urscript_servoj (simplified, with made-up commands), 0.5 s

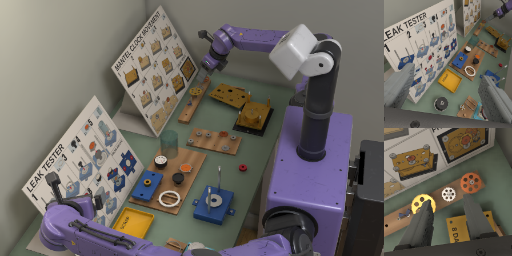R joints 72 95 95 81 73 63 -8, 462 -681 93, 38 -15 -91, -38 -93 0, 44. L joints 146 50 28 91 23 -66 124, 563 193 343, 19 -85 -50, -94 -31 16, 94. Torso joints 785. Base. Camera 51 1129 1461, 19 -73 -66, -97 -24 0
right: servoj([1.2539, 1.6644, 1.6648, 1.4135, 1.2783, 1.0948, -0.1398])
right: rq_move(134)
left: servoj([2.5449, 0.8640, 0.4968, 1.5967, 0.4002, -1.1483, 2.1653])
left: rq_move(0)
set_torso([0.785])
set_base([0.000, 0.000, 0.0000])

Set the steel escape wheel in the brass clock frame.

right: servoj([1.2486, 1.6452, 1.6472, 1.3914, 1.2898, 1.0687, -0.1358])
right: rq_move(197)
left: servoj([2.5434, 0.8630, 0.4976, 1.5952, 0.4010, -1.1492, 2.1653])
